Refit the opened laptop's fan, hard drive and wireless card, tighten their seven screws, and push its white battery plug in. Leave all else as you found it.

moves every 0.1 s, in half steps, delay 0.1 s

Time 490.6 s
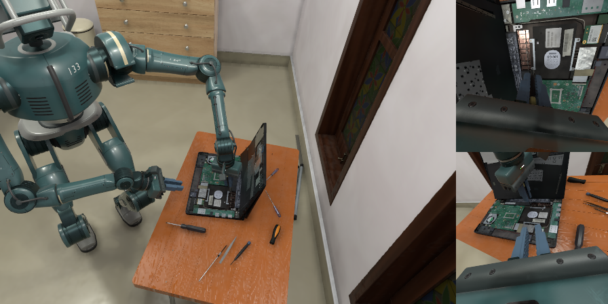C544 R467730438584547527530500405013e349700398 L511748452512599499409512539009e487652513

L500506500514610498500e502496490
L500506500516622499500
L500506500516622499500
L500506500516620499500
L500506500516620499500e503492493
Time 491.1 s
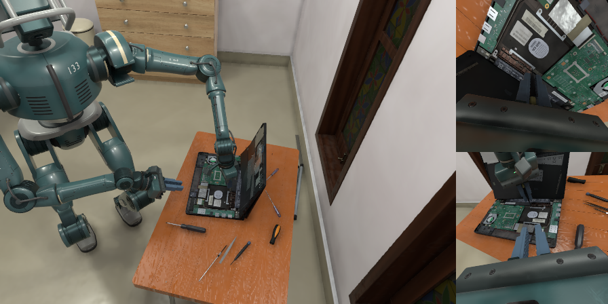C544 R467730438584547527530500405013e349700398 L511748452513599498487503599009e488650512

L500506500515620500500
L500506500516622499500
L498506499516622499500
L498506499516622499500e502494490
L498506499516622499500
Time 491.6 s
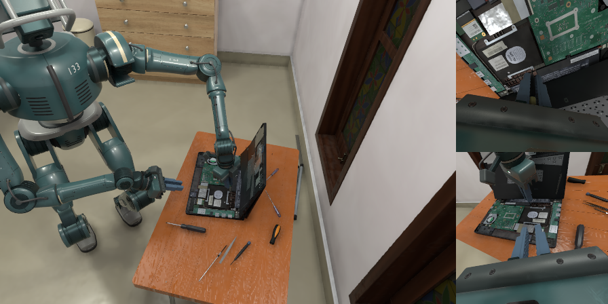C544 R467730438584547527530500405013e349700398 L511748452512599499581491558009e488649511

L498506499516622499500
L498506499516622499500
L497506501516622499500e502492496
L497506501516622499500
L499506502515620500500
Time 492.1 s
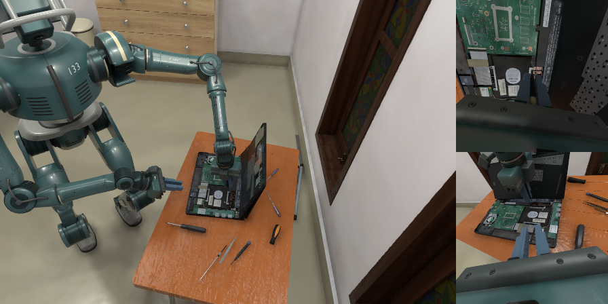C544 R467730438584547527530500405013e349701398 L511749452513599499588488454009e489647509

L499506502515620500500
L499506502513620500500e502494492
L499506502514622498500
L499506502516622499500
L499504502516620499500
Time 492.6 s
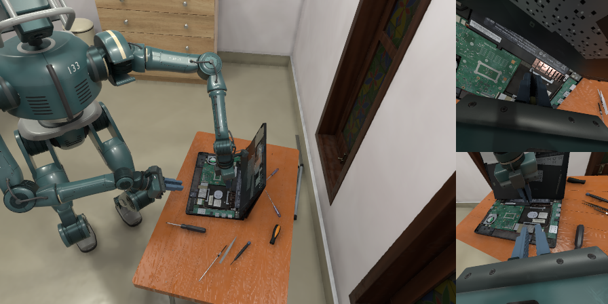C544 R467730438584547527530500405013e349700399 L510749452513599499501499400009e489646509

L501504503515622500500e502494496
L501504503515622500500
L501504503516620499500
L499504502514614498500
L500498500509574500500
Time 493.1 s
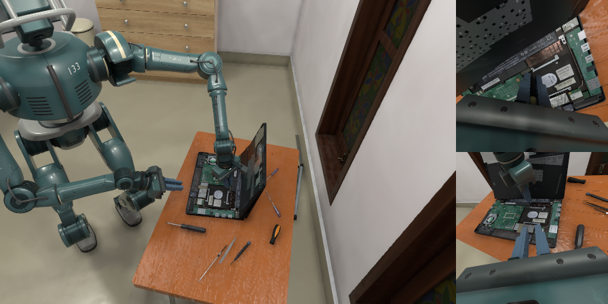C544 R467730438584547527530500405013e349700398 L511749453513599499414510450009e489645508

L500492500e502490496
L500492500502506501500
L500496500
L499500502500500500500
hold
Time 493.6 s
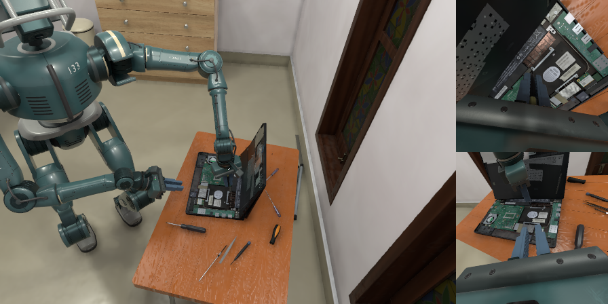C544 R467730438584547527530500405013e349700398 L511748453512599499408511463009e489643508

hold
L501500498493452501500
L501500498488404501500
L500500500486382502500
L498500499486382502500e500504500
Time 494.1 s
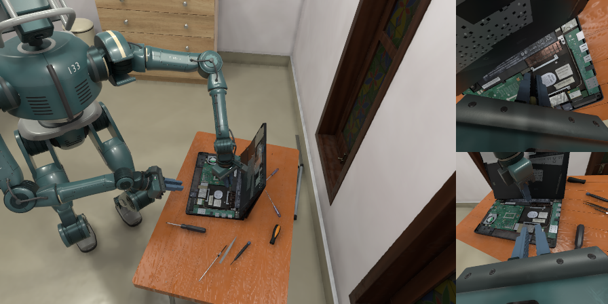C544 R467730438584547527530500405013e349700398 L511747452512599499441506420009e489645509

L498500499485382500500
L499500497485380500500
L500502500486380502500
L501500498486380502500e500500500
L501500498484382501500
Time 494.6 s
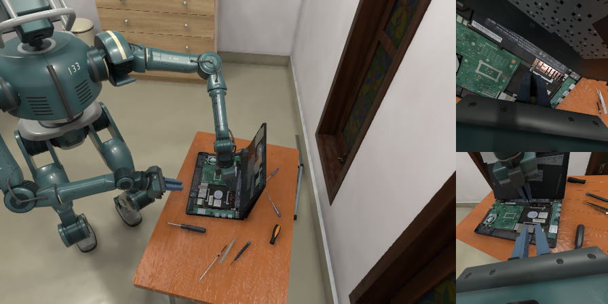C544 R467730438584547527530500405013e349700398 L511748452512599499543494410009e489646510

L500498496485382500500
L500500500486378502500
L501500498484378501500e499504502
L502500501484382501500
L500500500484382501500
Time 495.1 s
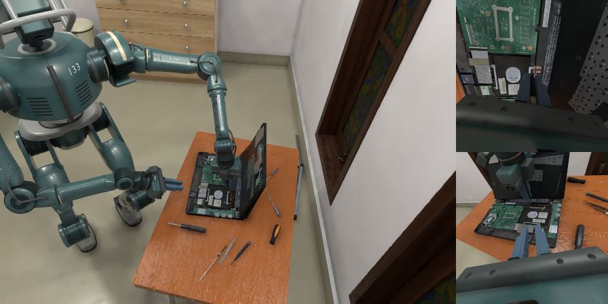C544 R467730438584547527530500405013e349701398 L511747452512599498599488496009e488647511

L502500501486382502500e498502504
L502500501486380502500
L503500499486380502500
L502502501485382500500
L502500501485380500500e499504502
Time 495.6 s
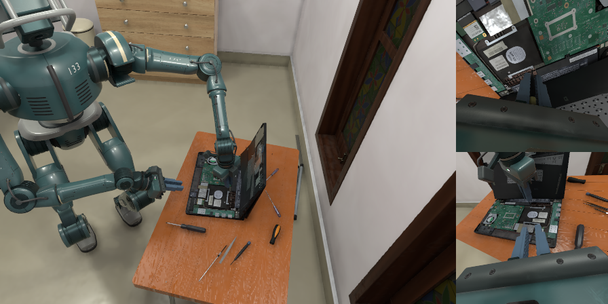C544 R467730438584547527530500405013e349700398 L511748452512599499550495586009e488649512

L499500502484380501500
L500498500484380501500
L501500503484380501500e499504502
L501502503484382501500
L499502502484380501500
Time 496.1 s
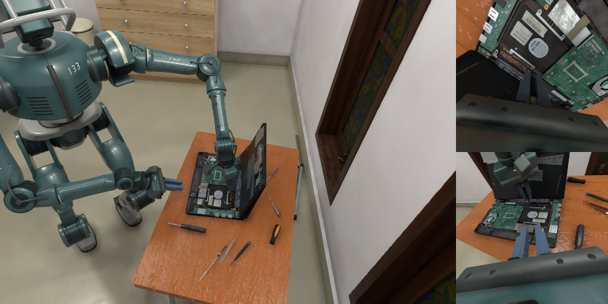C544 R467730438584547527530500405013e349700398 L511748452512599498448508585009e488650513

L499504502486378502500
L500506500488398501500e500502500
L500506500498478499500
L501506498507564499500
L501504498513610500500
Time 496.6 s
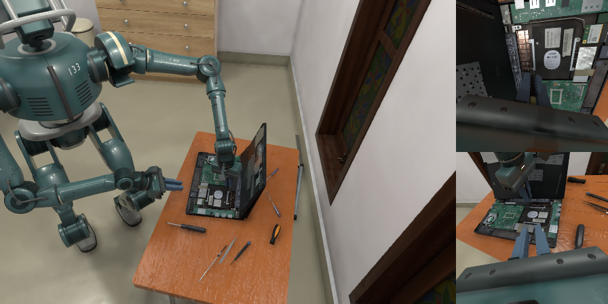C544 R467730438584547527530500405013e349701398 L511749452512599499417511555009e488651512

L501504498514620498500
L501504498514622498500e503490493
L501504498515622500500
L499504497516620499500
L499504497514620498500
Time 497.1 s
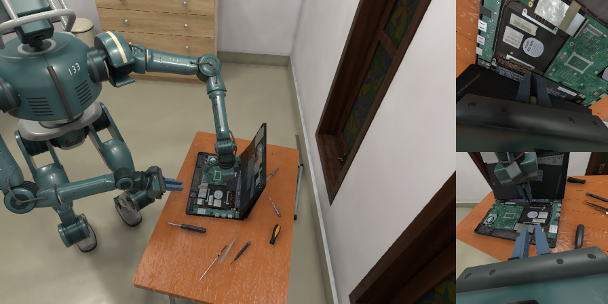C544 R467730438584547527530500405013e349701398 L511749452512599499509500600009e488649511

L498504499514620498500
L498504499515622500500e502494490
L498504499516622499500
L498504499516620499500
L498504499516620499500
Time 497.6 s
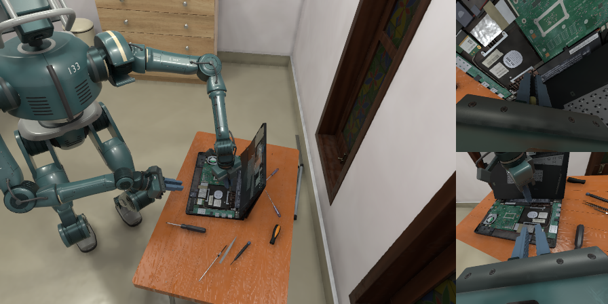C544 R467730438584547527530500405013e349700398 L511749452512599499592489539009e488648510

L498504499516622499500e502496490
L498504499516622499500
L500504500515620500500
L500504500515620500500
L499504502513620500500e502492495
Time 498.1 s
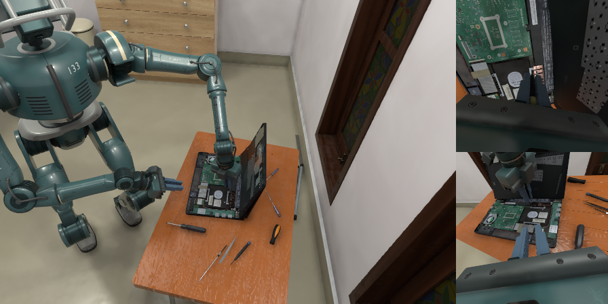C544 R467730438584547527530500405013e349700398 L511749452512599499576491436009e489647509

L499504502514622498500
L499504502514622498500
L500504500514620498500
L500504500514620498500e502494490
L500504500516622499500
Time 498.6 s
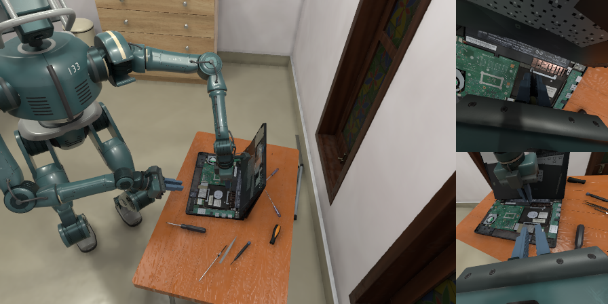C544 R467730438584547527530500405013e349700398 L510749452512599499479501402009e489645508

L502504501515620500500
L502504501515622500500
L502504501513614500500
L500498500507572499500
L500492500503528499500
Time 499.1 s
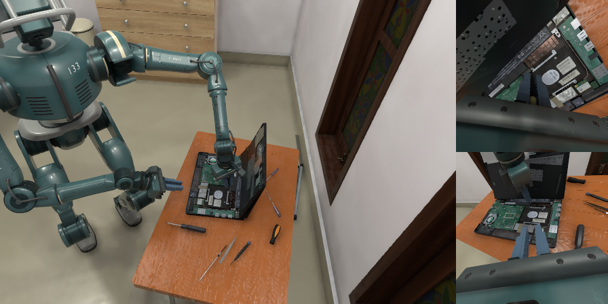C544 R467730438584547527530500405013e349700398 L511749453512599499409511461009e489644508

hold
L500496500
hold
hold
L498500499495454502500e501496498
L498500499488406501500
